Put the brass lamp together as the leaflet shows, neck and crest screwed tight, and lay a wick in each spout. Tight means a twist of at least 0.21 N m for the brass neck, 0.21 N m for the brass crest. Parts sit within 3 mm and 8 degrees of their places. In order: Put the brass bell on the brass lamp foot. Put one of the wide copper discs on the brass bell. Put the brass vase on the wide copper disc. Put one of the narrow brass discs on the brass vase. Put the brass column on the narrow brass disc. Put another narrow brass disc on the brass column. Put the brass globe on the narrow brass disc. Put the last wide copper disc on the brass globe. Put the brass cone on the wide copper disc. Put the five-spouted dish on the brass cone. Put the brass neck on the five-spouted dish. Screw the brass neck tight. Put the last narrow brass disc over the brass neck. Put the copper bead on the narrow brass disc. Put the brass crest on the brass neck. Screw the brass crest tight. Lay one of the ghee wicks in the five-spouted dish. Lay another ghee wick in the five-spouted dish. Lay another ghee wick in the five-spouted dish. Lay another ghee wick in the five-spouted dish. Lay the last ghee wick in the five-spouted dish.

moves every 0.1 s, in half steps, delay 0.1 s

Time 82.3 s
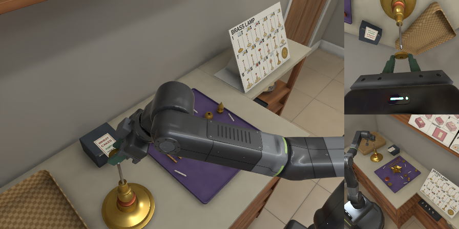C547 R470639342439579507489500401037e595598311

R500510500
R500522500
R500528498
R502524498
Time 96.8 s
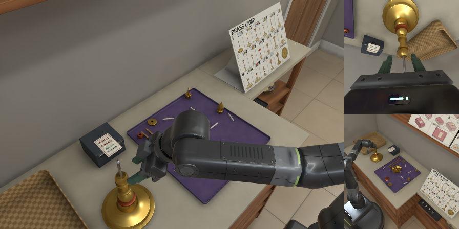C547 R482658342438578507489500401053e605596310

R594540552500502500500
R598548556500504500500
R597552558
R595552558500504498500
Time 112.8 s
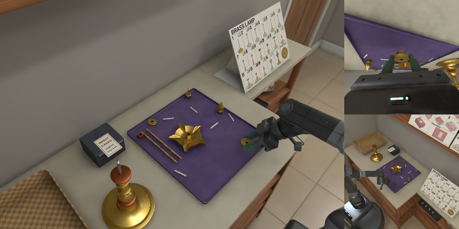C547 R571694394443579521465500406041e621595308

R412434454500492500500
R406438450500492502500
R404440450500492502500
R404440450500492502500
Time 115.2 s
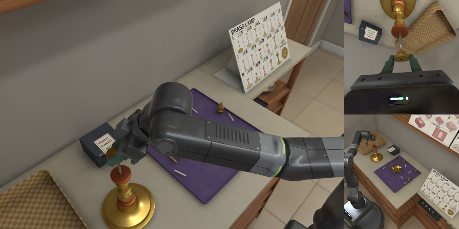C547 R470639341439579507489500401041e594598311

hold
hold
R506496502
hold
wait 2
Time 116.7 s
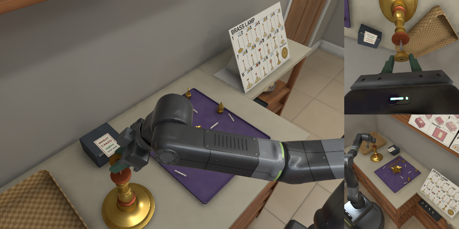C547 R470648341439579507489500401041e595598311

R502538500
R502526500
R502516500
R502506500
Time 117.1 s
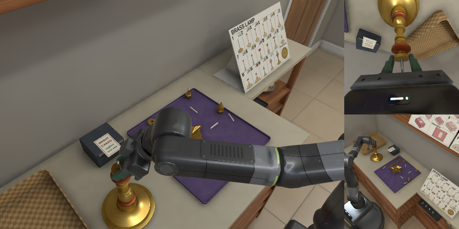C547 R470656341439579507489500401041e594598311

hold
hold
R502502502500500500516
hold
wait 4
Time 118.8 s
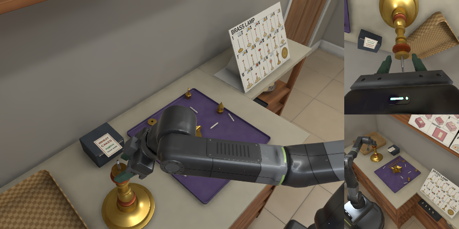C547 R474654341439579507489500401057e597598311

R549470520
R550496540
R553520564
R554542581
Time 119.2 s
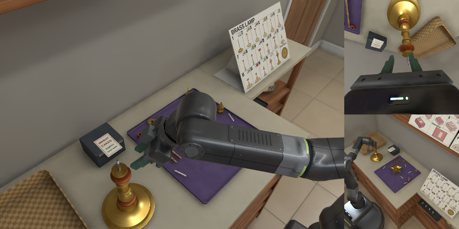C547 R484650347439579507489500401042e606596311

R554552589
R554556591
R552558590
R552558590
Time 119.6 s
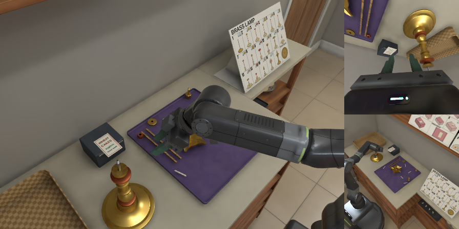C547 R495661366438579507489500401042e608596313

R552560590
R552558590
R552560590
R552558590
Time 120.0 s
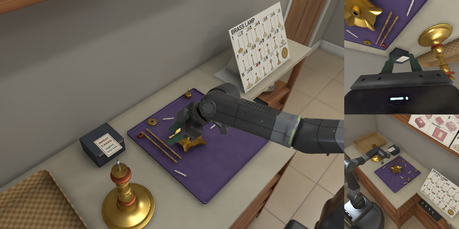C547 R506673385438579507489500401042e605596319

R552558590
R550554586
R545550578
R535540560
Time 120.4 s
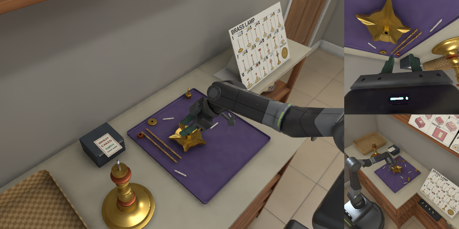C547 R517686404439579507489500401042e601599329

R524526539
R513512521
hold
R502500500
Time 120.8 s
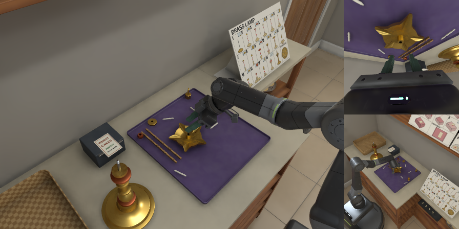C547 R521691412439579507489500401042e598601336

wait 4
R500498498
hold
R500498498
hold
R500498498
R500500498
R500508498
R500518498
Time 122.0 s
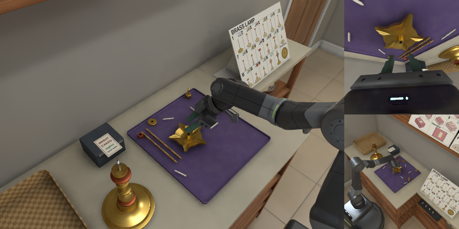C547 R521691412439579507489500401042e598601336

R500534498
R500544498
R502546498
R502542498
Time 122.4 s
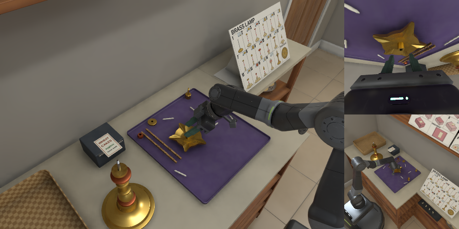C547 R520699412439579507489500401042e596602338

R502532498
R500520498
R500508500
hold
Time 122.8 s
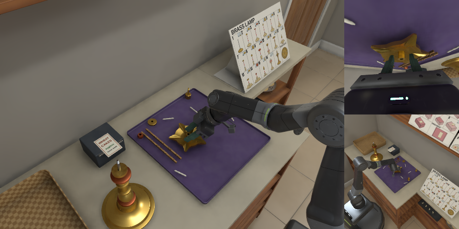C547 R521705412439579507489500401042e594604341

R502498498
hold
R502498498500500500460
R500498498500500500460
R500498498500500500460
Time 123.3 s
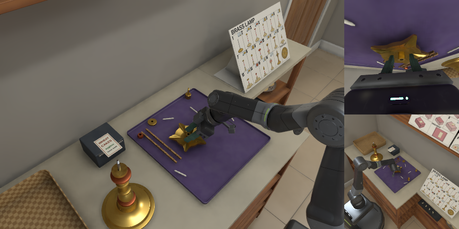C547 R521705412439579507489500401042e594604342

hold
R502498500500500500468
hold
R502496500
R500484498
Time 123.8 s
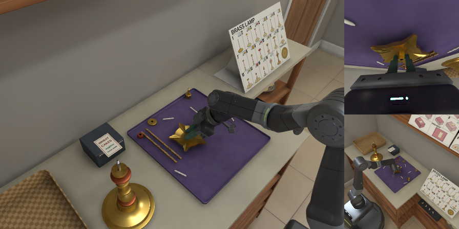C547 R521705412439579507489500401020e594604342

R500468498
R500440494
R498416490
R495402478
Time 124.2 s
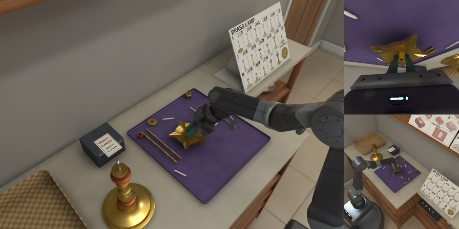C547 R521699411439579507489500401020e596602339

R488400463
R484400449
R481398443
R479398437
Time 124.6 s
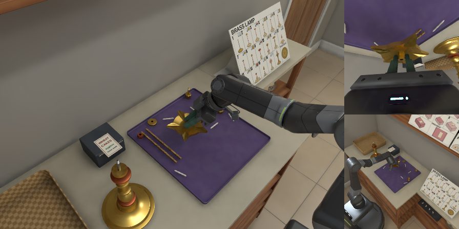C547 R518679405439579507489500401020e603598328

R477396433
R475396429
R473398431
R469400431500498502500
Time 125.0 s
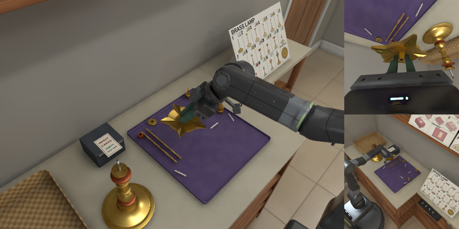C547 R514660393439579507489500401020e610596318

R465404428
R457412428
R451426432
R448454448
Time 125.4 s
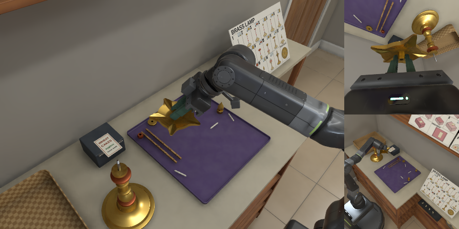C547 R505638376439579507489500401020e613595313

R448482460
R438506461
R428518453
R421520434
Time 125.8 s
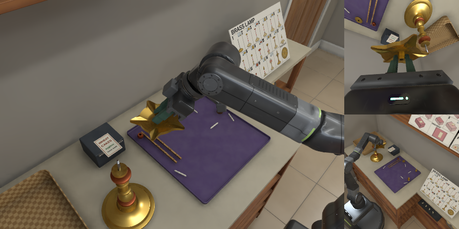C547 R493633366439579506489500401020e608596314

R420516418
R428508415
R439502421
R461498442
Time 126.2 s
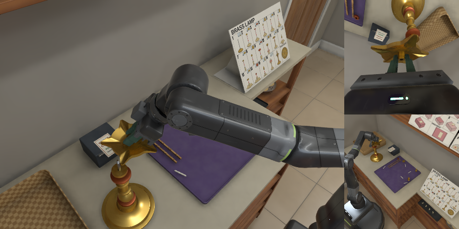C547 R476637350439579507489500401020e598597313

R478498463
R493496484
hold
hold
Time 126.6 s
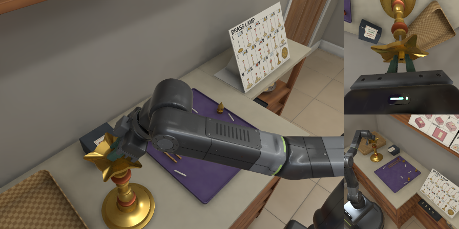C547 R469637341439579507489500401020e594598311

hold
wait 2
R504496502
R506496502
hold
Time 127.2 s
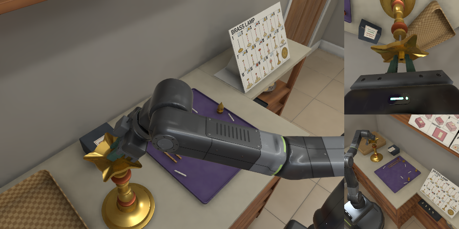C547 R470637341439579506490500401020e594598311

R504496500
hold
hold
R504504500
R504514500
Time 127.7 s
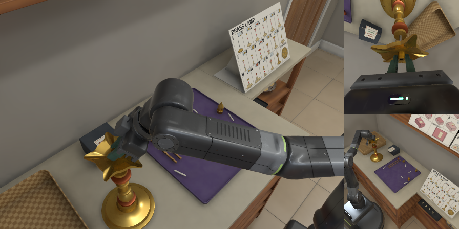C547 R470637342439579506490500401020e594598311

R502518500
R502518500
R504522500
R504522500
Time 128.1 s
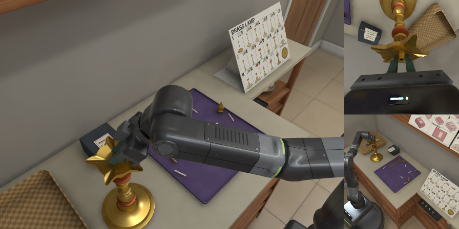C547 R470642342439579506490500401020e595598311

R504526500
R502530500
R502526500
R502516500
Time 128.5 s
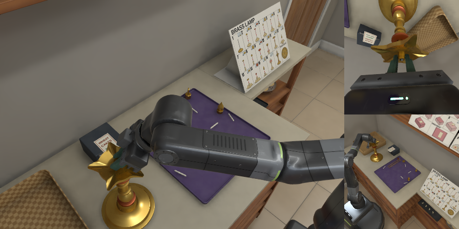C547 R470649341439579506490500401020e595598311

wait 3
R504498500
R502500500500500500515
hold
hold
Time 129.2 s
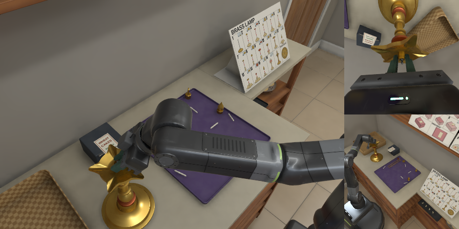C547 R470650341439579506490500401020e595598311

hold
hold
hold
R508492500
R516480499
